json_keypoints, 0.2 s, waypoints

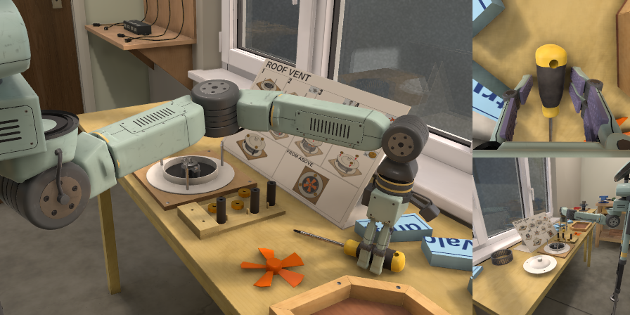R 777 -210 22, -3 6 -100, -91 -41 0, 58. Base. Camera 135 -740 568, 47 78 -40, 86 -51 1
{"arm": {"points": [781.1, -217.8, 141.3, 812.8, -194.3, 21.4, 741.8, -225.9, 21.7]}, "base": [0.0, 0.0, 0.000]}

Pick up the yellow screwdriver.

{"arm": {"points": [781.0, -217.6, 139.7, 812.7, -194.3, 19.9, 741.7, -225.9, 20.1]}, "base": [-0.1, 0.1, 0.000]}
